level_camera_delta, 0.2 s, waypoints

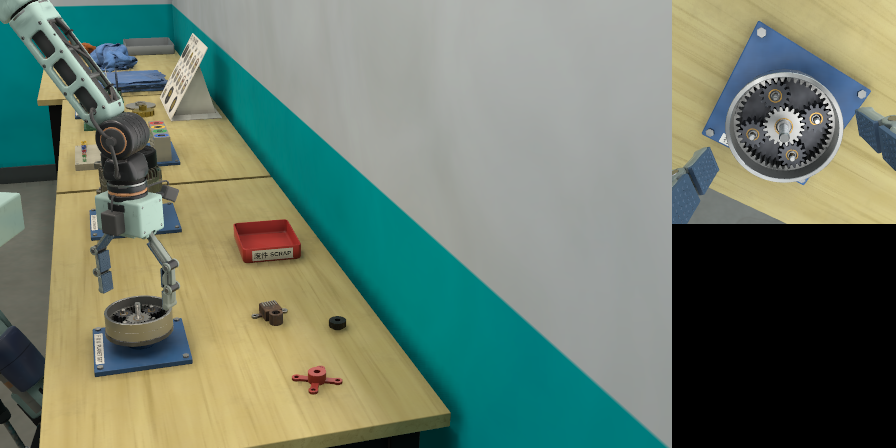R -336 606 1274, 0 100 0, 88 -1 -47, 126. Base. Camera 1486, 0 35 94, 100 -1 0

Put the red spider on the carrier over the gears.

R500500500500500500500 B501498505
